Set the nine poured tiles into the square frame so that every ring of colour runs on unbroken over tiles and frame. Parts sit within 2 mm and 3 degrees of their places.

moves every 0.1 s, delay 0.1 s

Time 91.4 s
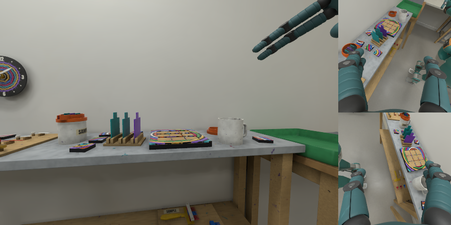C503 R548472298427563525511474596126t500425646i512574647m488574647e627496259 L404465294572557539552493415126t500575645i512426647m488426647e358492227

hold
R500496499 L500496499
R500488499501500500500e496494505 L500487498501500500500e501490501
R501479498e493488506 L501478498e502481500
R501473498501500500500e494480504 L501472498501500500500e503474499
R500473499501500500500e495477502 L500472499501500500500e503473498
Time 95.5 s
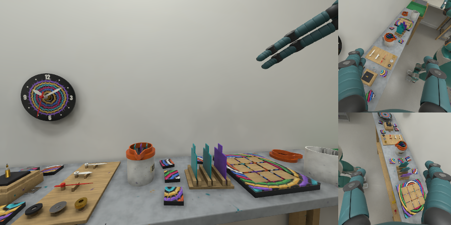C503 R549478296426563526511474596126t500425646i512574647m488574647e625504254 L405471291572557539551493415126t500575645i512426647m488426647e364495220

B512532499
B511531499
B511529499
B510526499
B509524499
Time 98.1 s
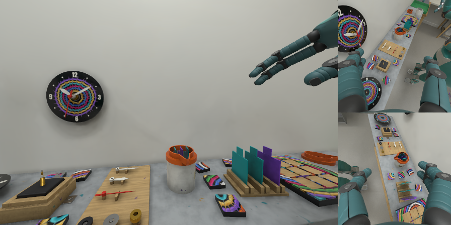C503 R544488298426563525512475596100t500440646i512558647m488558647e621510254 L405471291572557539552493415126t500575645i512426647m488426647e362495221

R493524505498500500500t500506500i500489500m500489500
R493524505t500507500i500489500m500489500
R493524505499501500500t500508500i500490500m500495500
R493524504499501499500t500509500i500495500m500495500
R494524504499501499500t500509500i500496500m500496500
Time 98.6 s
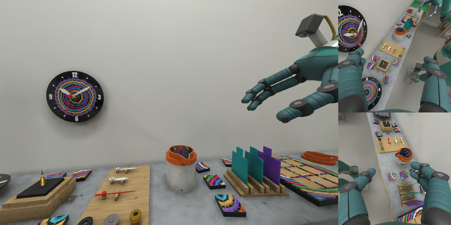C503 R540502301427564524513478597074t500450646i512541647m488542647e618518251 L405471291572557539552493415126t500575645i512426647m488426647e361495221

R494524505499501500500t500509500m500496500
R493525505498501500500t500499500i500496500
R493525505t500502500i500499500
R494524504499500500500t500502500i500499500m500498500
R494524504498501499500t500505499i500498499m500497499
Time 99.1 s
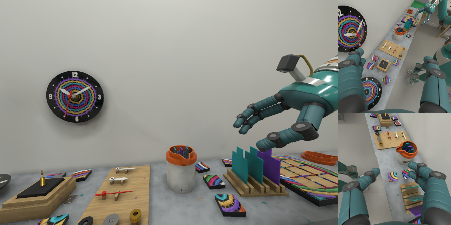C503 R536515304428565524514480597063t500457646i512537647m488538647e616525247 L405471291572557539552493415126t500575645i512426647m488426647e361495221

R493524504t500501500i500500499m500499500e492513495
R493525504t500501500i500501500m500501500
R494525504499500500500
R494524505498501500500
R493523505
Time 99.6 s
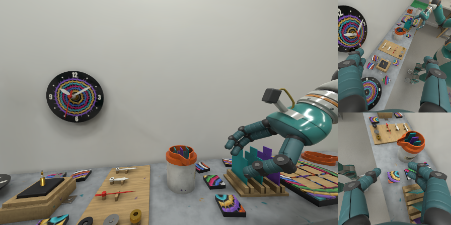C503 R533529306428566522514482597059t500461646i512537646m488537647e612532244 L405471291572557539552493415126t500575645i512426647m488426647e362495221

R494521504
R495518503
R496513502499500499500
R498508502
R499503502
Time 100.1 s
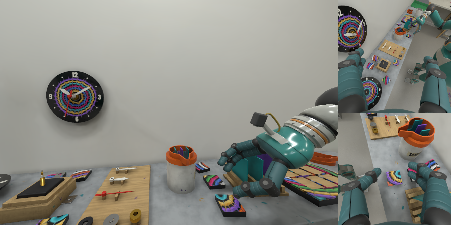C503 R530539308429567522515484598059t500461646i512537647m488537647e609535242 L405471291572557539552493415126t500575645i512426647m488426647e361496221

hold
R500500500
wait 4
R496509500
R493517501
R493519502499501501500e492510495
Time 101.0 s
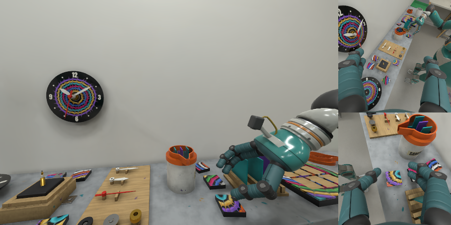C503 R529542308429567522515484598059t500461646i512537647m488537647e609536242 L405471291572557539551493415126t500575645i512426647m488426647e362495221

R496516501e493509495
R499510500e497505496
Re499501499
hold
hold
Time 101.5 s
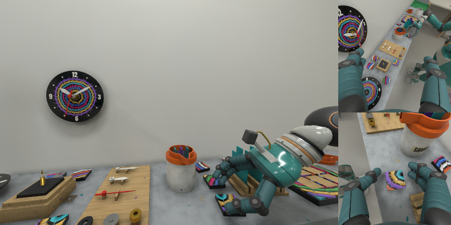C503 R527548309428566522516485598059t500461646i512537647m488537647e606539240 L405471291572557539551493415126t500575645i512426647m488426647e361495221

hold
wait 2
R500508500500499499500
R500516500
R500515500500499499500
R500510500t500504500i500496500m500496500
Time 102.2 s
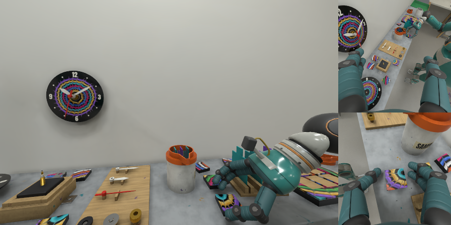C503 R527552309429567521515485598059t500461646i512537647m488537647e606540239 L405471291572557539552493415126t500575645i512426647m488426647e361495221

R500505500t500512500i500488500m500488500
R500502500t500512500i500488500m500488500
Rt500508500i500493500m500493500
Rt500502499i500500499m500498499
hold
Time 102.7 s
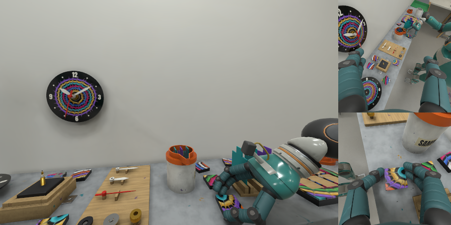C503 R527554309429567521514485598043t500469646i512526647m488531647e606540238 L405471291572557539552493415126t500575645i512426647m488426647e361495221

hold
R500494500t500505499i500498500m500494499
R501485500500501500500
R503472500500506500500
R506463500501511500500e505494504
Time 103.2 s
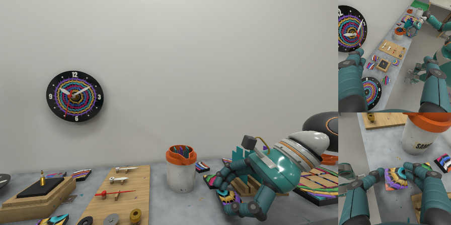C503 R527550309429568522516486598042t500469645i512526646m488531647e606539239 L405471291572557539551493415126t500575645i512426647m488426647e361495221

R514456500501515501500e507492502
R523454501500518501500e512487502
R531459504500520500500e514485501
R536465507500521500500e514486499
R541471510500522500500e514487496
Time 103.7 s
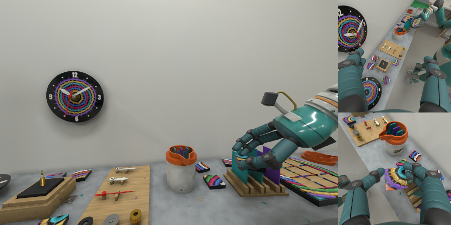C503 R539527310440567544547485587042t500469645i512526646m488531647e612534240 L405471291572557539551493415126t500575645i512426647m488426647e361495221

R544478513500522500500e512489494
R545486517500522500500e509492494
R545492521500522500500e507495494
R544499523500522500500e504498495
R542505525500522500500e501501496
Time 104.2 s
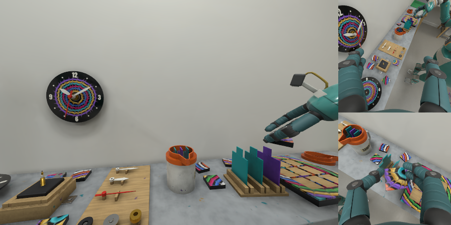C503 R564518320463567564578485560042t500469645i512526646m488531647e618528238 L405471291572557539551493415126t500575645i512426647m488426647e362496221

R540513526500522500500e498504497
R538520527500522500500e495507499
R534529527500522499500e491512499
R528534525501520499500e488515499
R519536518501517499500e486516497
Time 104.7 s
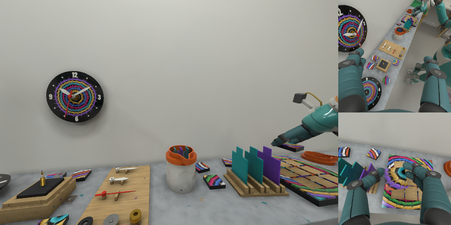C503 R586529335492568573596485523042t500469645i512526646m488531647e616531236 L405471291572557539552493415126t500575645i512426647m488426647e362496221

R511536512500514500500e485517496
R504528507501510500500e487514496
R501522503500507500500e490511496
R500512501e494506498
hold
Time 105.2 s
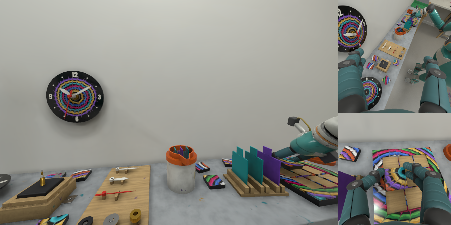C503 R591545340507567574599486503042t500469645i512526646m488531647e609539235 L405471291572557539552493415126t500575645i512426647m488426647e362496221

hold
hold
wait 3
R499506500498499500500
R498512500497499499500
R498511501498499499500
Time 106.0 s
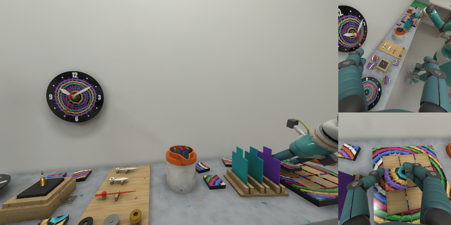C503 R591547340507569572599485504042t500469645i512526646m488531647e608539235 L405471291572557539551493415126t500575645i512426647m488426647e362496221

R499507501
R500504500
Rt500503500m500496500
Rt500501500m500499500
Rt500499500i500501500m500501500
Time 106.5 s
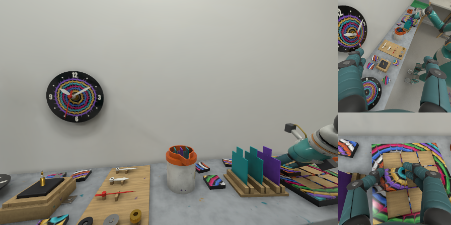C503 R590550340507569572599485505042t500469646i512526646m488531647e608540234 L405471291572557539551493415126t500575645i512426647m488426647e362496221

Rt500498500i500503500m500502500
Rt500496500i500504500m500503500
Rt500495500i500505500m500504500
Ri500507500m500502500
Rt500498500
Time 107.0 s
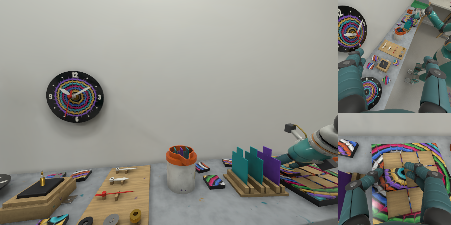C503 R590550340507569572599485505051t500465646i512530646m488535647e608540234 L405471291572557539552493415126t500575645i512426647m488426647e362496221

R500498500t500497500i500506501m500502500
R500493500
R500485500500499500500i500503500m500502500
R498473500499493500500e509488510
R494463501498487501500e513481514
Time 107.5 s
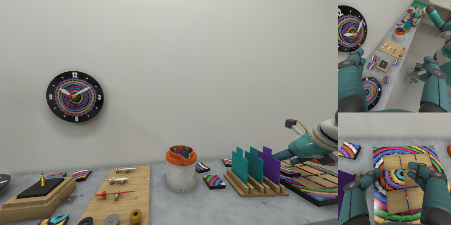C503 R590545340506570572599485507058t500462646i512537647m488537647e609538235 L405471291572557539551493415126t500575645i512426647m488426647e362496221

R486457502498481500500e514476520
R477456503498478500500
R468463505498476500500
R462469506498475500500
R458478506498475500500e492483531
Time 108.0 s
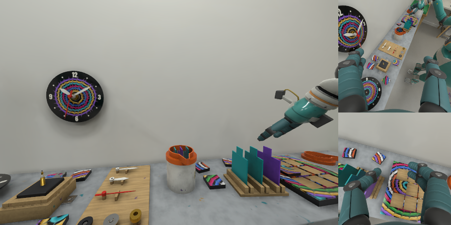C503 R577523342478572566588485545059t500461646i512537646m488537647e615526247 L405471291572557539551493415126t500575645i512426647m488426647e361495221

R455485507498474499500e487487531
R453493508498474499500e483490531
R453499508498474499500e480492529
R453506508498474499500e478495528
R455511508499475499500e475496526
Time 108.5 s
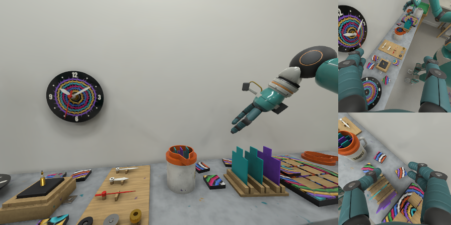C503 R551518345452575545555487582059t500461646i512537646m488537647e608519264 L405471291572557539552493415126t500575645i512426647m488426647e362496221

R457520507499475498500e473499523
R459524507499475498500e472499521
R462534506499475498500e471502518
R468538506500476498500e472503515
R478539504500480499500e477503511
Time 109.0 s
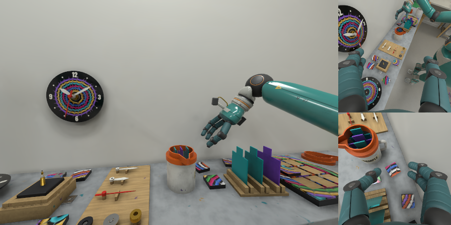C503 R528532348439578516510488599059t500461646i512537646m488537647e593518277 L405471291572557539552493415126t500575645i512426647m488426647e362495221

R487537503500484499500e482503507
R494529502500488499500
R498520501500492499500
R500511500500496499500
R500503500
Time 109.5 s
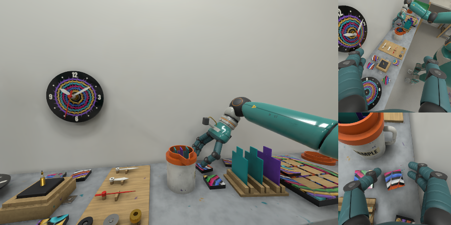C503 R523548349438579500486488598059t500461646i512537646m488537647e584518281 L405471291572557539552493415126t500575645i512426647m488426647e362495221

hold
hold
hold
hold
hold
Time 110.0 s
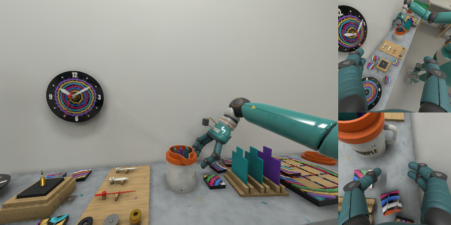C503 R523548349439579500485488598059t500461646i512537646m488537647e584519281 L405471291572557539552493415126t500575645i512426647m488426647e362495221

R504486497500501500500
R507473494500504500500
R506471494500515499500
R503478495500526497500e515508488
R501483495500531497500e511510488
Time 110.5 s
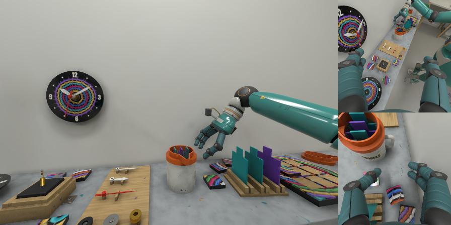C503 R525538347441580510501488599059t500461646i512537646m488537647e588517279 L405471291572557539551493415126t500575645i512426647m488426647e361495221

R501485495499533498500e508507491
R502487495498533498500e504504495
R502489495498533498500e499502499
R501490495498533498500e494501503
R501490495497532498500
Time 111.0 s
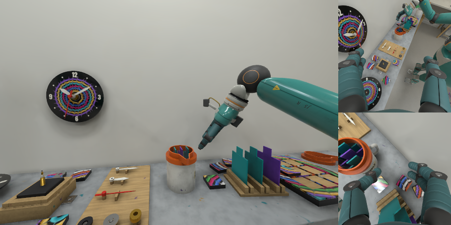C503 R526531345461583540558489580059t500461646i512537646m488537647e592521275 L405471291572557539551493415126t500575645i512426647m488426647e361495221

R502491495497532498500e495488511
R502490496497533499500e501476514
R503491496497533499500e501470516
R503492496497533500500e497468517
R504493496497533500500e494468517
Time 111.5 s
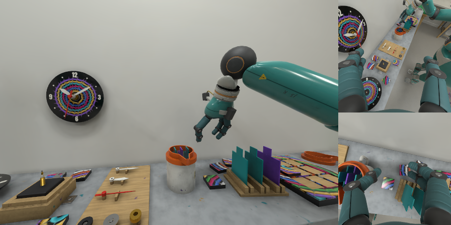C503 R528526343493586550594489532059t500461646i512537646m488537647e590512281 L405471291572557539551493415126t500575645i512426647m488426647e361495221

R504493497496533501500e491468516
R504493497496533501500e489469515
R505493497497533501500e489470514
R506495497497533502500e489472512
R506495498497533502500e489472509
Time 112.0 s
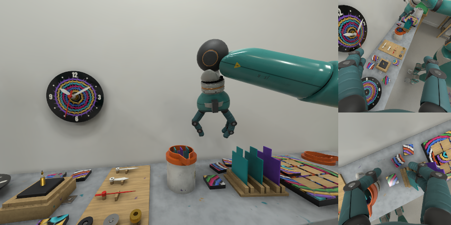C503 R532522341521590539595490471059t500461646i512537646m488537647e585495290 L405471291572557539552493415126t500575645i512426647m488426647e362495221

R507495499498533502500e490473507
R507497499498533503500e492475506
R508500500498532503500e493479505
R508500502499532503500e493482503
R508502503499533504500e493484502
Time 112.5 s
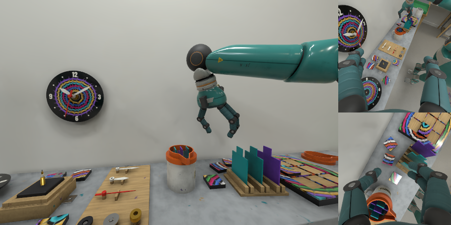C503 R536521340535592517561491421059t500461646i512537646m488537647e580481294 L405471291572557539551493415126t500575645i512426647m488426647e361495221

R507504504499533504500e493484502
R506506504499532503500e494483502
R506506505500532503500e495483501
R506506505501532504500e496484500
R505507505501532504500e496485499
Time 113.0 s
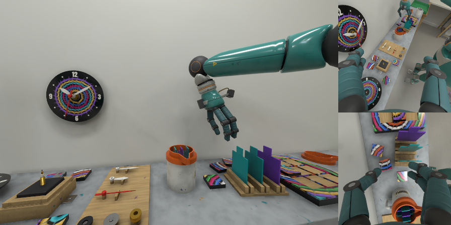C503 R540524342533594494503492400059t500461646i512537646m488537647e577472295 L405471291572557539552493415126t500575645i512426647m488426647e361495221

R505509505501532503500e496491500
R504510505502533503500e498501501
R504510505502532503500
R504510504502532503500
R504512503502532502500
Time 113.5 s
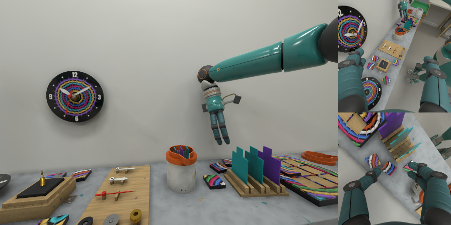C503 R542529344519596480445493417059t500461646i512537646m488537647e575470295 L405471291572557539552493415126t500575645i512426647m488426647e361495221

R503513504503532502500
R502515504504532502500
R503518503503531501500
R502523501502523501500
R501528501501514501500
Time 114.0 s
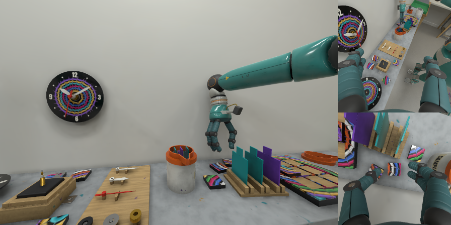C503 R543538346503598478408495462059t500461646i512537646m488537647e579475294 L405471291572557539552493415126t500575645i512426647m488426647e361495221

R500527501501506500500
R500522500
R500513500
hold
R500500500
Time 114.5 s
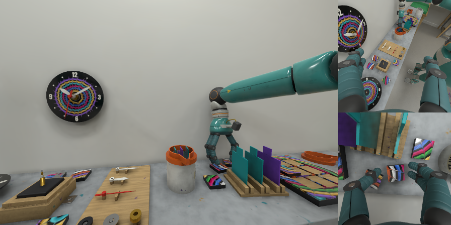C503 R543549346501598479405495470059t500461646i512537646m488537647e580481294 L405471291572557539551493415126t500575645i512426647m488426647e361495221

hold
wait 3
R500510499
R499519498500499500500
R499517498
R499509500t500504500i500496500m500496500
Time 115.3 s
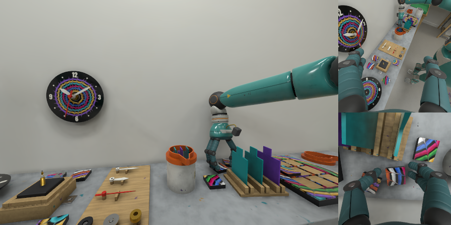C503 R543554345501598479405495469059t500461646i512537646m488537647e580483294 L405471291572557539552493415126t500575645i512426647m488426647e361495221

R500505500t500512500i500488500m500488500
R500503499t500512500m500488500
Rt500508500i500493500m500493500
Rt500502499i500501500m500498499
hold
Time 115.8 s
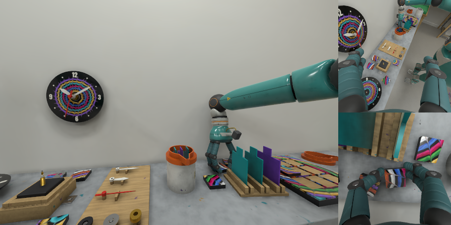C503 R543556345501598479405495469042t500469646i512527646m488531648e580484294 L405471291572557539552493415126t500575645i512426647m488426647e361495221

hold
R500493500t500505499i500498500m500494499
R500484500
R499470500
R501458500500498500500
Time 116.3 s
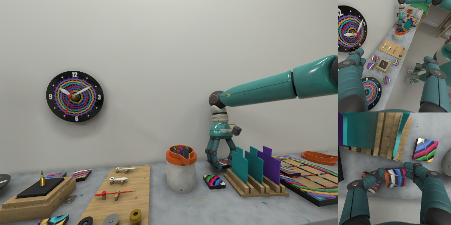C503 R543551345501598479405495469042t500470645i512527647m488531647e580483294 L405471291572557539551493415126t500575645i512426647m488426647e361495221

R508452500500489500500
R515454500499480500500
R523464500499473500500
R530475500500469500500
R532485499500468500500
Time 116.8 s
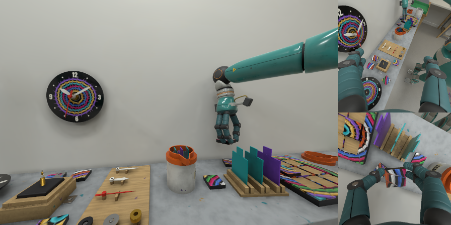C503 R551529345508598481421494439042t500470645i512527646m488531647e584471292 L405471291572557539551493415126t500575645i512426647m488426647e362495221

R531489500500467500500
R530493500500467499500
R529495499500467499500
R528497499500467499500
R528499500500467500500
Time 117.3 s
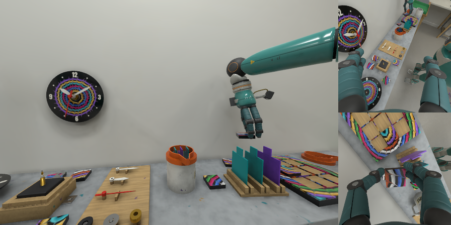C503 R568524345518598489471495404042t500470645i512527646m488531647e594467287 L405471291572557539551493415126t500575645i512426647m488426647e362495221

R527500500499467500500
R527501499500467500500
R527502499500466500500
R527503500500466499500
R527505500500467499500
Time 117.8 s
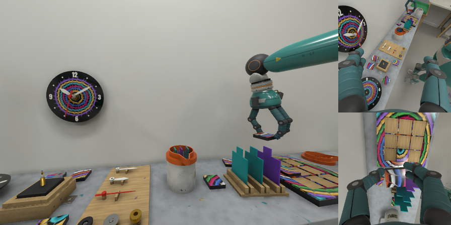C503 R583524345521598502534494406042t500470645i512527646m488531647e606466279 L405471291572557539551493415126t500575645i512426647m488426647e361495221

R527506500500467500500
R528507499500467500500
R529508499500467500500
R529510500500467500500e516497480
R529513500500467500500
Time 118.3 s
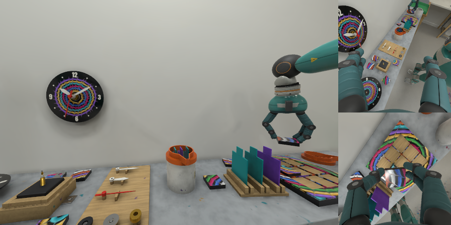C503 R599528345516598514583494444042t500470645i512527646m488531647e616466269 L405471291572557539551493415126t500575645i512426647m488426647e361495221

R530516500500467500500
R530520500500468499500
R526523500500472499500
R519525500500477500500
R512523501500483500500
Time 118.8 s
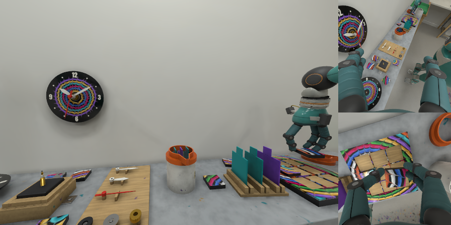C503 R613539345506598520600494498042t500470645i512527646m488531647e622467261 L405471291572557539552493415126t500575645i512426647m488426647e361496221

R506519501500489500500
R502511500500494500500
hold
R500500500
hold
hold
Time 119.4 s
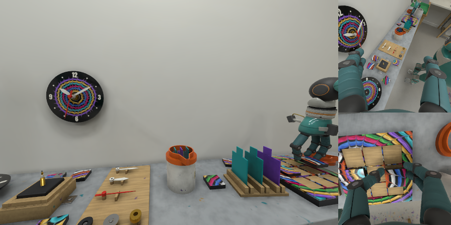C503 R616546345502598521599495513042t500470645i512527646m488531647e623470261 L405471291572557539552493415126t500575645i512426647m488426647e362495221

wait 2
R498507501497499500500
R498513502494499501500
R499512502
R500507501
R500504500
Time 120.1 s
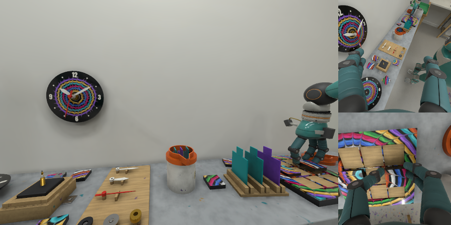C503 R615550346501599515599496514042t500470645i512527646m488531647e621473264 L405471291572557539552493415126t500575645i512426647m488426647e362495221

Rt500503500m500496500
Rt500501500m500499500
Rt500499500i500501500m500501500
Rt500498500i500503500m500502500
R500499499t500496500i500504500m500503500
